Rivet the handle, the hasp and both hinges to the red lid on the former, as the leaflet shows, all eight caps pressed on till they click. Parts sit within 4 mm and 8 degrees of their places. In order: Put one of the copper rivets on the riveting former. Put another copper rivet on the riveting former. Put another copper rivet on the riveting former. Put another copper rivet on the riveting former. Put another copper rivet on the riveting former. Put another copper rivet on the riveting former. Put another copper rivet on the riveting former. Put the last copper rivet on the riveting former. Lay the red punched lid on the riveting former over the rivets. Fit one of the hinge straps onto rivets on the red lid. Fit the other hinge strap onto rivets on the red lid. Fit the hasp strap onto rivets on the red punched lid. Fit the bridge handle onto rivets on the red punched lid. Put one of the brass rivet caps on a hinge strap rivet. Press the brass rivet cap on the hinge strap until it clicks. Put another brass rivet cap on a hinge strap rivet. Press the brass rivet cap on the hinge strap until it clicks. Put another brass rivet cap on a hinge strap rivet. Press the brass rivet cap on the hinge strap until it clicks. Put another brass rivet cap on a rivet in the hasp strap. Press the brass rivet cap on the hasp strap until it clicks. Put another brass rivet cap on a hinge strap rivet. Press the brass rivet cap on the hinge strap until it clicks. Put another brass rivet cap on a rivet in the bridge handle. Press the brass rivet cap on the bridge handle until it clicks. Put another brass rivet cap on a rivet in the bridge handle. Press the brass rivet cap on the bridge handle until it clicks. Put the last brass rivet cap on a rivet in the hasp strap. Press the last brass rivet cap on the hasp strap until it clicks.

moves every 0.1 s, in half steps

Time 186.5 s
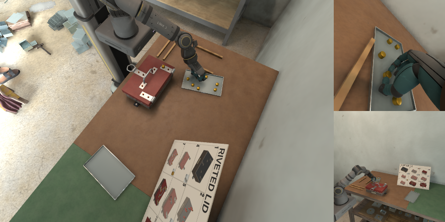C569 R534674362501600498569498428007t515525591i515553592m506537562e447590398

Rt500502500
Rt500499499i500498499
Rt500502498i501495498m500500498
Rt501506497i502492496m500500497
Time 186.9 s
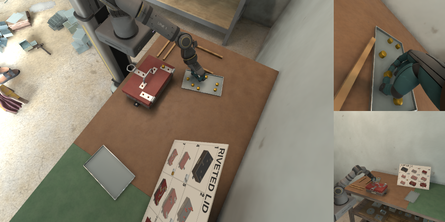C569 R534674362501600498569498428006t514526590i515551591m506537562e447590398

Rt501507497
Rt501508497i501492497m500500497
hold
R500494500m500500497
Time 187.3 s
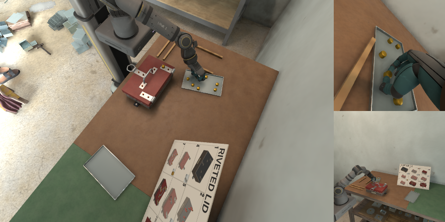C569 R534674362501600498569498428004t515527590i515550591m506537557e447590398

R496476499e487494501
R490450498500502500500t500505498i501494497m500500497
R468420498500514500500t500504499i501496498
R446400500500530500500t500502499i501497499m500500498
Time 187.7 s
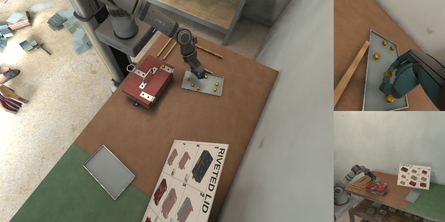C569 R532667362501600498567498426005t515526590i515550592m506537554e445588399

R422388502500542500500t500501499i500498499
R407388502500552500500m500500501e449426596
R390398502500558500500t500501500i500499500m500500503e455430609
R379418502500564500500
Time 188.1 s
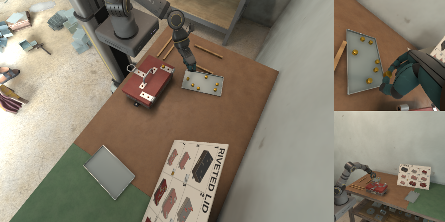C569 R519651361502600498546497411006t515526590i515551592m506537556e437577412

R368448502502570501500m500500503
R368480502501570503500t500501500i500499499
R392512502501558503500m500500502
R422534502501542503500t500500499m500500502
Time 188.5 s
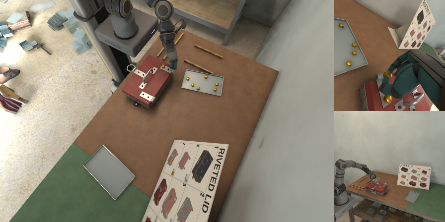C569 R500647362501600498515497401006t515525591i515551592m506537558e436570430

R455536500t500502499
R479528498t500503499i500497499
R492514499500506500500t501506498i501495498m500500498
Rt500506498i501494497
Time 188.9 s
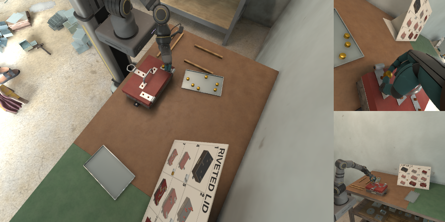C569 R496651361500600498507498400005t515526590i515550591m506537558e437569431

R498502499m500500497
Rt500504499i501495498m500500497
Ri501496498
Rt500503499m500500498
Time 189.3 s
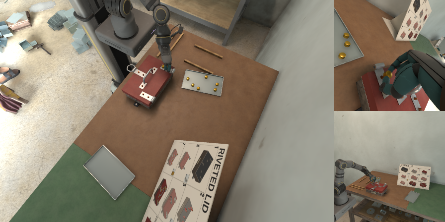C569 R496652361500600498507498400005t515526590i515550591m506537555e437569432

Rt500501499i500498499
R503506499m500500501
R504512500t500501500m500500503
R504518500i500499500m500500504
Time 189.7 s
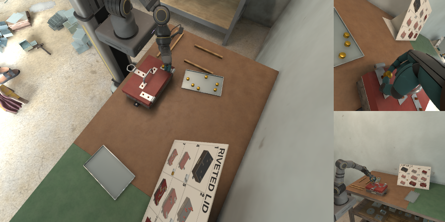C569 R496653361500600498506498400005t515525591i515550591m506537556e436570431

R503520499t500501500m500500502
R500516500t500501500m500500499
R500512500t500500499i500500499m500500497
Rt500499499i500501499m500500498
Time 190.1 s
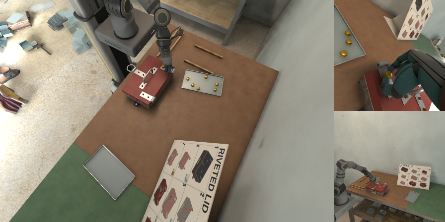C569 R497655362500600498507498400006t515525591i515551592m506537556e436570428

Rt500498500i500502500
Rt500497500i500503500
hold
Rt500499500i500503500m500500503
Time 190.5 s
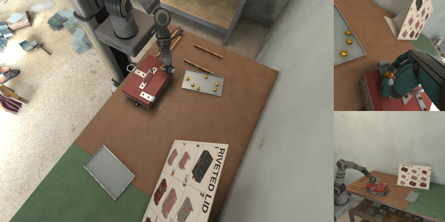C569 R497655362500600498507498400010t515522590i515553591m506537555e436570428

Rt500501500i499502500m500500505
R501498498m499500505
R501484498m499500504
R501470496
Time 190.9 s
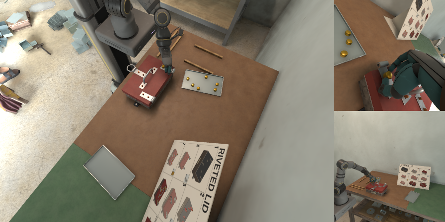C569 R497654361500600498507498400010t514523590i514555592m505536561e436570428

R501468486e494500500
R504478474502500501500e486506475
R502496473
R501514481
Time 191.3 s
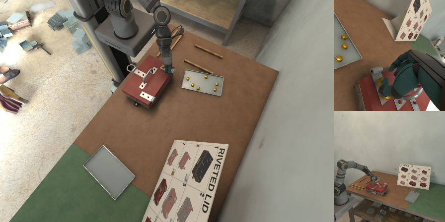C569 R497651359500600498507498400010t514523590i514556592m505536562e435570427

R500524494
R500528500
R499522502
hold
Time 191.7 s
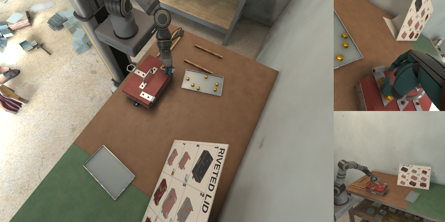C569 R497653359500600498507498400009t514525588i514556592m505536562e435571424

hold
Rt501498503
Rt501497504
Rt501496505
R501512498
R503492497t502496506
R514474497499502502500t502495506
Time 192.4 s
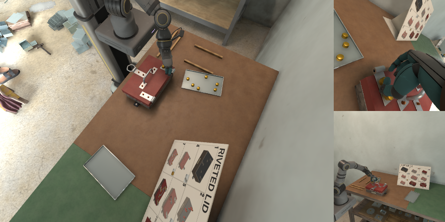C569 R497653359500600499507499400009t513525588i514556592m505536562e435571424

R548464499499508502500t502495506
R583468503500516500500t502495504i500501500
R602506504500522500500t500500499
R607552501500522500500t499501497i500501500e568562392
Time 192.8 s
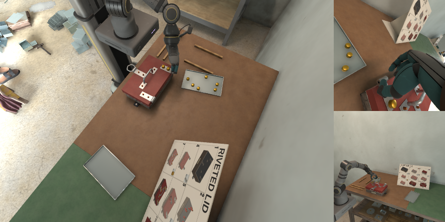C569 R504649359500600499502499400014t516520594i514556592m505536562e438574418

R596590501499520502500t499502497e581572399
R583608503497516501500e581576414
R561604503498512499500
R540588503498508499500
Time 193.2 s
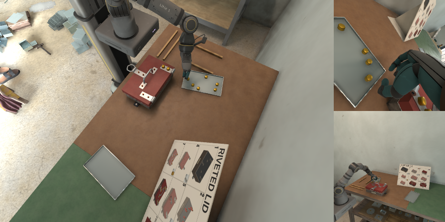C569 R519663359499600499491499400013t515521591i514557592m505536562e450584404

R521558502
R511532500
hold
hold
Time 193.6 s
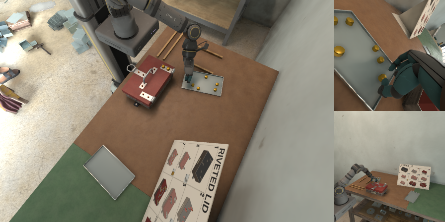C569 R522670359499600499489498401013t515522591i514557592m505536562e454589402

hold
R498500499
R498502499
R497508501
R497516501
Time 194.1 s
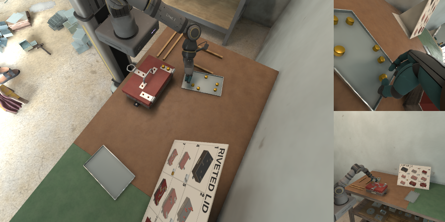C569 R522670359499600498489498401013t515522591i514557592m505536562e454589402

R497522501
R499524502t500503500i500497500
R500518500t500505500i500495500
R500512500499500497500
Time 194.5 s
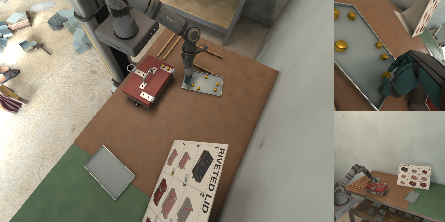C569 R522674360499600499489498401009t515524591i514555592m505536562e454590401

hold
Rt500502500i500498500
R500500500500500500500t500498499i500498499
Rt500502498i501495498m500500499
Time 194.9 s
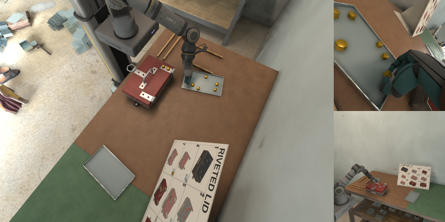C569 R522674360500600498489498401006t515525590i515552592m505536562e454590401

Rt501506497i502492496m500500497
Rt501507497
Rt501508497i501492497m500500497
Rm500500497
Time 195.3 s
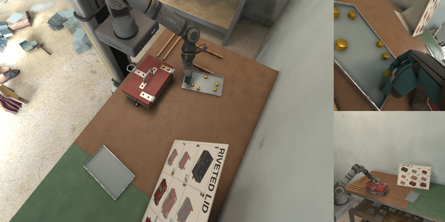C569 R522674360500600498489498401004t515527590i516550591m505536559e455590401

R501496498
R499476497500502500500t500505498i501494497m501500497
R497450497500504500500t500503498i501496498
R488420491500506500500t500502499i500497499m500500498e477472521
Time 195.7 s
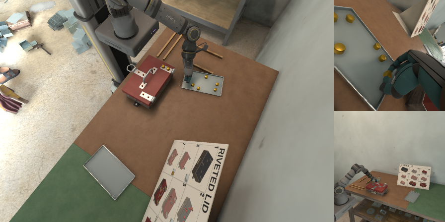C569 R522671359500600498488498401004t515526590i515550591m506536555e454589402

R478400485500508500500t500501499i500498499m500501499e466464525
R458394471500512500500t500501500m500501500e457462528
R439398459500516500500i500499499m500500502
R416418441500520500500t501500500m500500503
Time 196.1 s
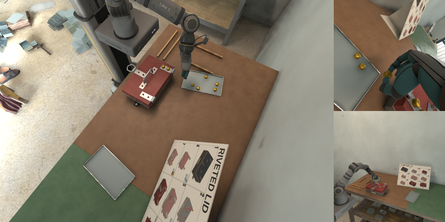C569 R516656355500600498482498402005t514526590i515550591m506537556e448583405

R397438429500522500500i500499500m500500503
R383460420500524500500m500500503
R375474414500524500500t500501500e451488509
R372482411500524500500e452494501
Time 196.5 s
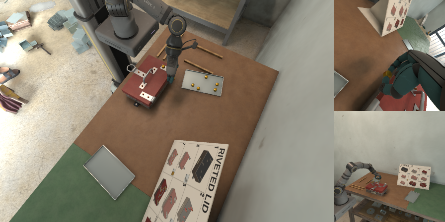C569 R499649343500600498471498404006t515525590i515550592m506537559e441579409

R372486411502524501500e455500495
R374488412499524502500e460504493
R380492416499522502500m500500501
R403508434499518502500t500500499i500499499
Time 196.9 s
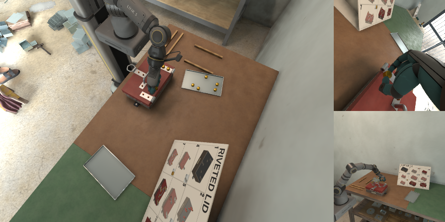C569 R483647332500600498461498408006t515525591i515550592m506537559e435580408

R430524453
R461530474t500501500
R482524486500504500500t500503499i501497499
Rt500506498i501495498m500500498
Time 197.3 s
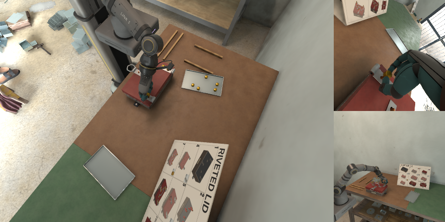C569 R474651325499600499456498410005t515526590i515550591m506537560e432581406

Rt500507497i501494497m500500497
R500502500t500505499i500496498
Rt501504499m500500497
Rt501503499i501497499
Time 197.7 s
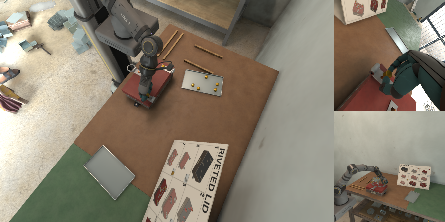C569 R474652325500600499455499410004t515526590i515550591m506537556e433581406

Rt500502499i500498499
Rt500501500
Rm500500501
Rt500501500i500499500m500500502
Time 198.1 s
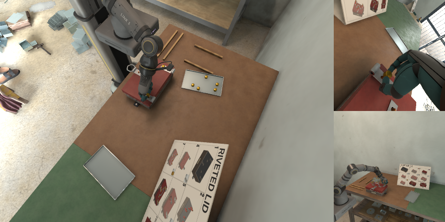C569 R474652325500600499455499410005t515525591i515550591m506537556e433581406

R502500501m500500503
Rt500501500m500500503
Rm500500503
hold
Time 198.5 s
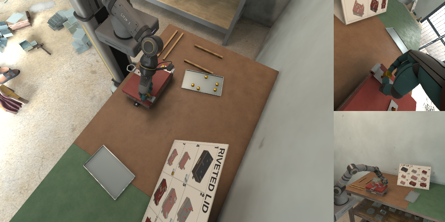C569 R474652326500600499455499410006t515525591i515550592m506537559e433581406

hold
R501504498m500500501
R499510497t500501499
R499516497
R498520499i500499500
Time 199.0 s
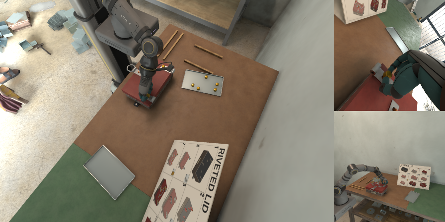C569 R474653325500600499455499411006t515525591i515550592m506536560e433582405

R500516500t500500501i500499500
R500512500i500501500
Rt500498500
Rt500498500i500502500
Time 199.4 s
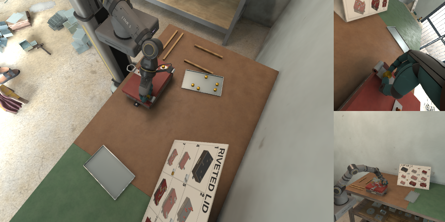C569 R474655325500600499455498410007t515524591i515551592m506537560e433582405

Rt500497500i500503500
Rt500498500i500505500
Rt500500499m500500501
hold
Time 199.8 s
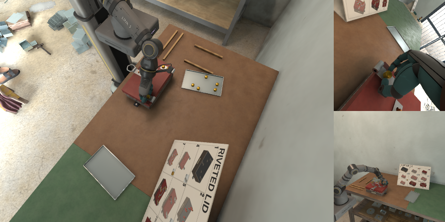C569 R474655325500600499455499410011t515522591i515555592m506537560e433582405

R500498500m500500502
R500484500
R499470497
R497468486500498500500
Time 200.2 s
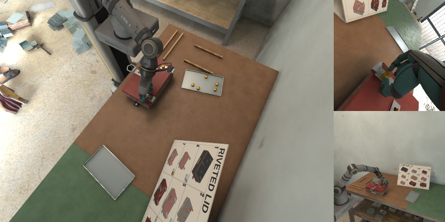C569 R474654325500600499455499410011t515523590i515556592m506536562e433582405

R492478476
R492496476499498502500
R493514484
R498524495
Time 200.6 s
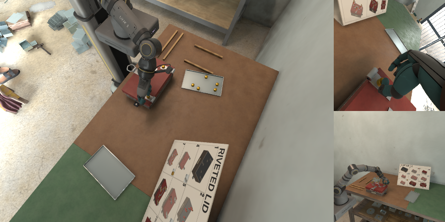C569 R473652322499600499456498410011t515523590i515556592m506536563e433582404

R500528500e495508490
R501524503
Rt500499502
hold
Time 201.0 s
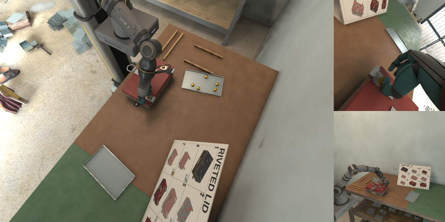C569 R473653323499600498457498410009t514525587i515556592m506536563e432583403

Rt500498504
Rt500497505
hold
R499512497t500496505
R504496500500500500500t500496505
R513476505500494500500t500495506
R540468518500476500500t500495506
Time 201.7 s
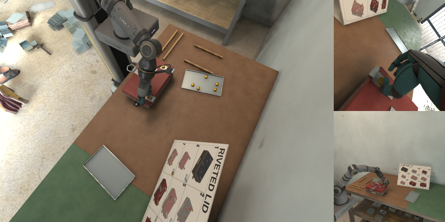C569 R473653323500600498457498410010t514524590i515556592m506536563e432583404

R572466537500456500500t500495504i499500499
R599472550499440502500t500500499
R613480557499432502500t500502497e500484522
R618488561500428500500t500503497e499492513
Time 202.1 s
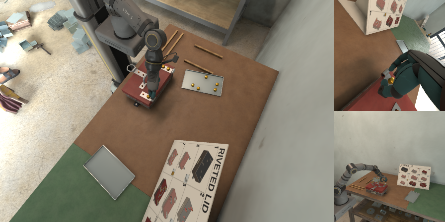C569 R485648329499600498480498402013t514521592i514556591m506536563e433580408

R621494563500426500500e499498504
R621502563501426498500e500504494
R623510564501424498500e505512483
R623520564501424498500e508520473
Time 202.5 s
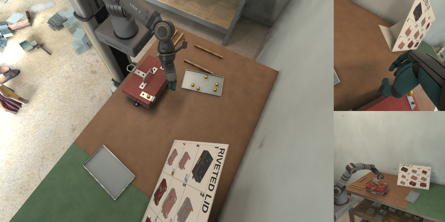C569 R501648337500600498513498401011t514523591i514556591m506536563e433580407

R621530563500426500500t500499500e512528464
R621540563500426500500
R621548563500426500500i500501500
R621556563501426498500
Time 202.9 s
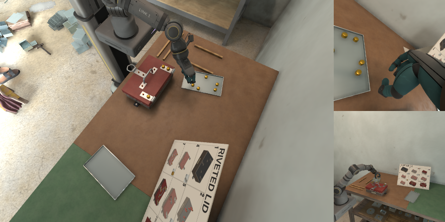C569 R521653348500600498554498416012t514522591i514556591m506536563e436585401

R620562560501426498500
R618566560501428498500e545576440
R611566557501432498500e548582444
R589564546501446498500e544574455
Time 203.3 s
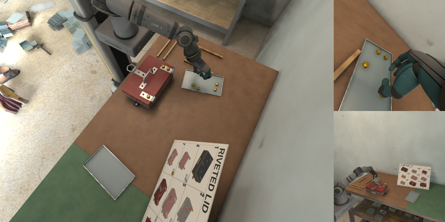C569 R538662357501600499581499441012t514522591i514557591m506536563e443595393

R562558533501462498500e534560468
R536542518498478499500
hold
hold
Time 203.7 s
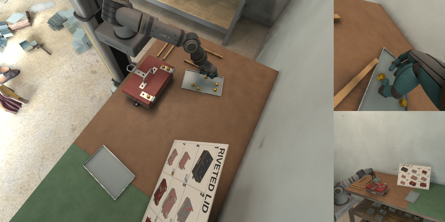C569 R546669362501600499590498456012t514522591i514557591m506536563e447602389

R500504500
hold
hold
R500500500
hold
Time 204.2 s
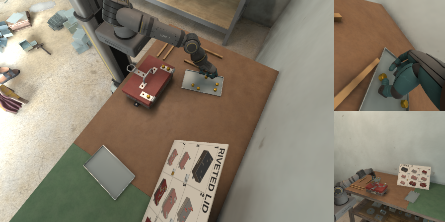C569 R546670362502600499590498456012t514522591i514557591m506536563e447602389

R500504500
R500512500503500499500
R500520500
R500524500
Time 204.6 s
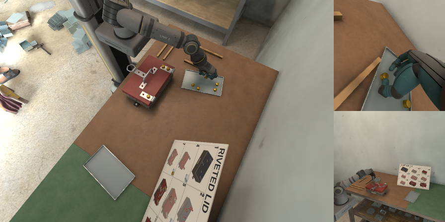C569 R546672362502600499590498456012t514522591i514557591m506536563e448603389

R500520500t500505500i500495500
R500514500
Ri500495500
Ri500498500
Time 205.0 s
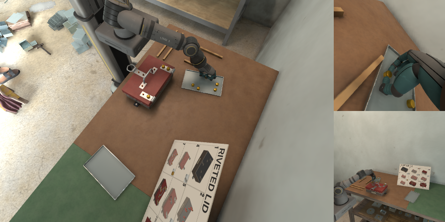C569 R546674362502600500590498456006t514526591i515553592m506536563e448604388

Rt500498499
Rt501501498i501496498m500500498
Rt501505497i501493496m500500497
Rt501507497i502492496
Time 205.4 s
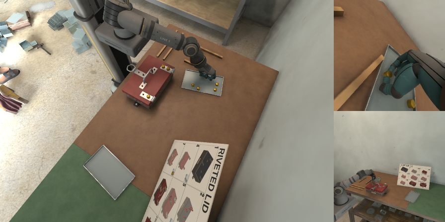C569 R546674362502600500590498456005t515526589i515551590m506537560e448604388

R500500500t500508497i501492497m500500497
hold
Rm500500497
R498486499500502500500
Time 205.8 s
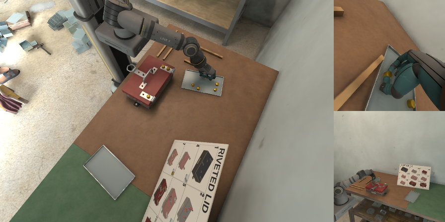C569 R546674362502600500590498456004t515527590i515550591m506537557e448604388

R492462499t500506497i501493497m500500497
R473436498500514500500t501505498i501494498
R440418494500530500500t501504499i501495498m500500498e452432535
R409408492500548500500t501503499i501496498m500501498e437408557
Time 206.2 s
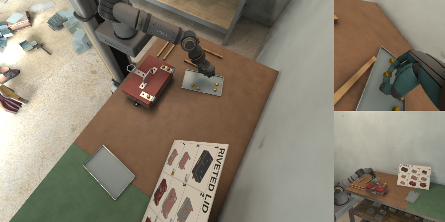C569 R542666361502600499586498449004t515526590i515550592m506537554e445599391

R385406491500558500500t500502499i501497499
R374408491502564501500t499501499i500498499m500501500
R368412491501566503500i500499500m500500502
R364418490501570503500t500501500m500499503e445414612
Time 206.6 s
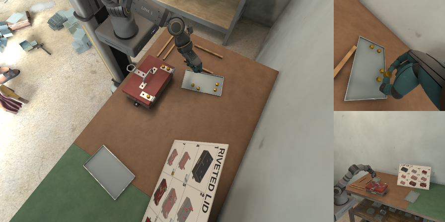C569 R526653360503600499569497428006t514526590i515550592m506538554e434584403

R360424490501572503500m500499504e455424620
R355434490501574503500i500499499e464436624
R352444489501576503500t500501500m500500503e471448622
R349456490501576503500e472464605
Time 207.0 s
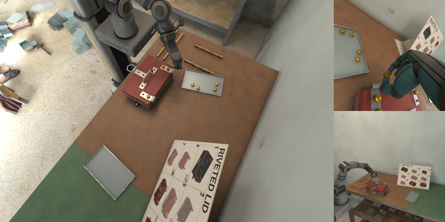C569 R503641358502600498534497406006t515525591i515551592m506537559e427573420

R345468489501578503500t500502499i500498499e463480578
R347482489501578503500t500503499i500497499m500500499
R354494490502580501500t500504498m500500498
R369514489502572501500i501496498m500500497
